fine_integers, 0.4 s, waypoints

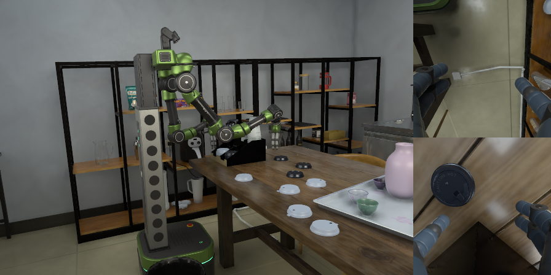R 662 -227 868, -1 0 -100, -60 -80 0, 88, tips 0 -53 146, 12 52 147, -12 52 147. L 444 389 784, 0 0 -100, 17 98 0, 88, tips 0 53 146, 12 -52 147, -12 -52 147. Base. Camera -363 -1942 1276, 31 94 -17, 95 -32 -5
66213,-22734,86835,29785,-9969,-134,8759,0,-5300,14553,1151,5157,14670,-1152,5180,14698,44366,38947,78405,-2742,-31290,-60,8842,0,5335,14571,1151,-5238,14675,-1152,-5196,14684,0,0,0

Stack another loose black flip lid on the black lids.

72022,-19770,83908,29817,-9995,69,8770,0,-5294,14549,1151,5107,14667,-1151,5253,14691,44362,38965,78393,-2742,-31291,-53,8869,0,5296,14561,1152,-5271,14681,-1152,-5185,14677,8,0,3
